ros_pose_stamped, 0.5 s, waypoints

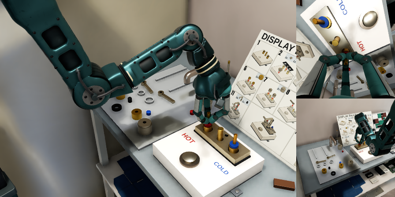R 444 -182 105, 1 0 -100, -35 94 0, 2, tips 0 -8 151, 8 4 151, -10 6 151. Base. Camera -131 -602 693, 52 61 -59, 74 -67 -4
pose: {position: {x: 0.4444, y: -0.1819, z: 0.1051}, orientation: {x: -0.178, y: 0.984, z: 0.000, w: 0.005}}
gripper: {position: 0.0021}
thumb: {thumb_x: 0.0000, thumb_y: -0.0077, thumb_z: 0.1511}
index: {index_x: 0.0077, index_y: 0.0044, index_z: 0.1512}
middle: {middle_x: -0.0099, middle_y: 0.0057, middle_z: 0.1512}
base: {forward: 0.0000, left: 0.0000, turn_left: 0.000}

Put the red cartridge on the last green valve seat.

pose: {position: {x: 0.4444, y: -0.1819, z: 0.0911}, orientation: {x: -0.182, y: 0.983, z: 0.002, w: 0.001}}
gripper: {position: 0.0187}
thumb: {thumb_x: 0.0000, thumb_y: 0.0123, thumb_z: 0.1380}
index: {index_x: -0.0183, index_y: -0.0106, index_z: 0.1301}
middle: {middle_x: 0.0171, middle_y: -0.0103, middle_z: 0.1312}
base: {forward: 0.0000, left: 0.0000, turn_left: -0.001}
